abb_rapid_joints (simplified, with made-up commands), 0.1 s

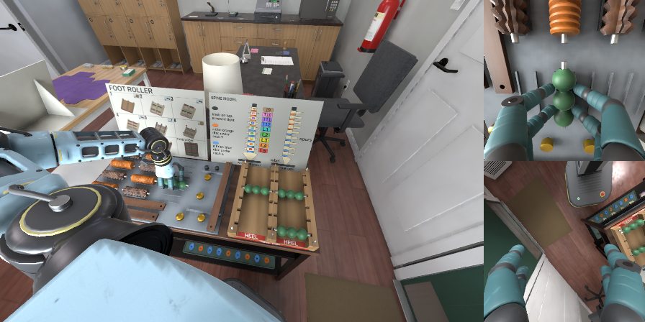R joints 122 84 -92 132 113 -110 -29, 316 -301 315, 0 0 -100, 16 99 0, 112, tips 19 -66 131, 19 66 131, -19 66 131, -19 -66 131. L joints 75 105 -104 116 -100 63 37, 293 478 32, 0 0 -100, 91 40 0, 25, tips 18 20 131, 19 -21 131, -19 -21 131, -19 19 131. Torso joints 665. Base. Head 33 49. Camera 117 43 602, 55 36 -75, 55 -84 0
T_ROB_R: MoveAbsJ [121.7,84.2,-91.5,131.5,113.2,-109.6,-29.5], v10, fine, tool0;
T_ROB_R: g_MoveTo 111.7;
T_ROB_R: Set_thumb [18.6,-65.8,131.2];
T_ROB_R: Set_index [18.6,65.7,131.2];
T_ROB_R: Set_middle [-18.6,65.7,131.2];
T_ROB_R: Set_ring [-18.6,-65.7,131.2];
T_ROB_L: MoveAbsJ [74.7,104.8,-104.0,115.6,-99.7,62.6,36.5], v10, fine, tool0;
T_ROB_L: g_MoveTo 25.2;
T_ROB_L: Set_thumb [18.5,20.2,130.7];
T_ROB_L: Set_index [18.6,-21.2,130.6];
T_ROB_L: Set_middle [-18.6,-21.1,130.7];
T_ROB_L: Set_ring [-18.6,19.3,131.2];
Set_torso [665.0];
Set_base [0.0,0.0,0.0];
Set_head [33.2,48.7];

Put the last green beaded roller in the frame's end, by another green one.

T_ROB_R: MoveAbsJ [121.7,84.2,-91.5,131.6,113.2,-109.7,-29.5], v10, fine, tool0;
T_ROB_L: MoveAbsJ [74.7,104.9,-104.0,115.7,-99.6,62.7,36.9], v10, fine, tool0;
T_ROB_L: g_MoveTo 18.2;
T_ROB_L: Set_thumb [18.5,16.2,131.7];
T_ROB_L: Set_index [18.6,-17.2,131.6];
T_ROB_L: Set_middle [-18.6,-17.1,131.7];
T_ROB_L: Set_ring [-18.6,14.3,131.2];
Set_base [0.1,-0.1,0.0];
